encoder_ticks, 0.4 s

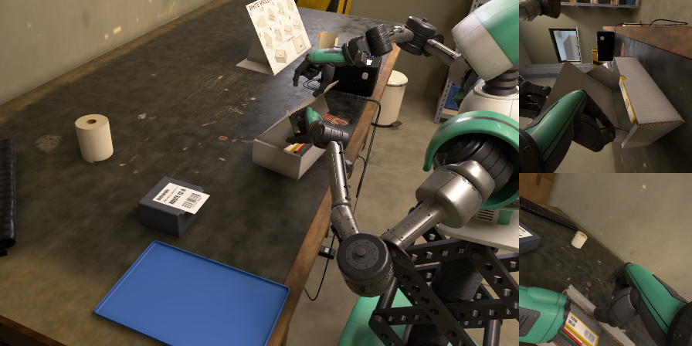R joints 108 34 -79 120 50 -87 76, 504 3 250, 32 6 -95, 93 15 32, 28, tips 14 17 124, 15 78 126, 6 43 74, -10 40 66, -22 39 59. L joints 45 56 -44 131 48 -39 -36, 503 57 126, 79 -13 -59, 0 98 -20, 1, tips 15 -25 124, 19 -38 120, 6 -45 62, -10 -43 56, -22 -42 51. Torso joints 222. Base. Camera 117 1040 748, 36 -73 -59, -88 -48 5
3272,2433,1154,3413,2621,1064,2909,28,14,17,124,15,78,126,6,43,74,-10,40,66,-22,39,59,2558,2681,1549,3541,2592,1608,1638,1,15,-25,124,19,-38,120,6,-45,62,-10,-43,56,-22,-42,51,222,0,0,2048

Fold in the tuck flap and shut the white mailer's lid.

3272,2434,1154,3414,2620,1064,2910,31,15,15,124,15,77,126,6,43,74,-10,40,65,-21,39,60,2559,2681,1549,3541,2594,1608,1637,3,14,-24,124,19,-39,122,6,-45,62,-11,-43,56,-21,-41,51,222,0,0,2048
